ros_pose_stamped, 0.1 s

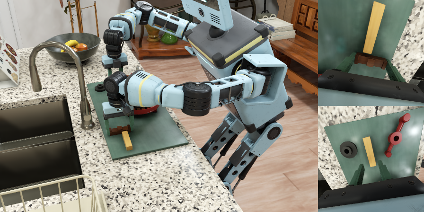R 538 -189 75, 1 -1 -100, -100 -8 -1, 40. L 601 160 31, -1 -1 -100, 100 -2 -1, 83. Base. Camera 801 1272 814, -27 -81 -52, -95 31 0
right_pose: {position: {x: 0.5381, y: -0.1893, z: 0.0753}, orientation: {x: -0.734, y: 0.679, z: -0.005, w: 0.001}}
right_gripper: {position: 0.0402}
left_pose: {position: {x: 0.6008, y: 0.1601, z: 0.0306}, orientation: {x: 0.716, y: 0.698, z: -0.006, w: 0.001}}
left_gripper: {position: 0.0831}
base: {forward: 0.0000, left: 0.0000, turn_left: 0.000}

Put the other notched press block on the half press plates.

left_pose: {position: {x: 0.6008, y: 0.1600, z: 0.0376}, orientation: {x: 0.716, y: 0.698, z: -0.006, w: 0.001}}
left_gripper: {position: 0.0716}
